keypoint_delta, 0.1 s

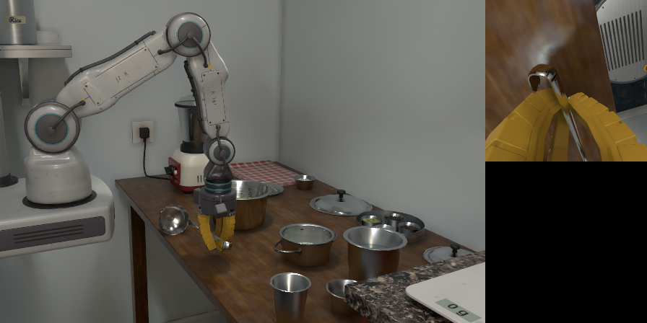R -58 507 1147, -2 100 -1, -92 -3 -38, 1. Camera 542, 0 25 97, 100 -1 0

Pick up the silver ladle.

R491474498512499503520502506
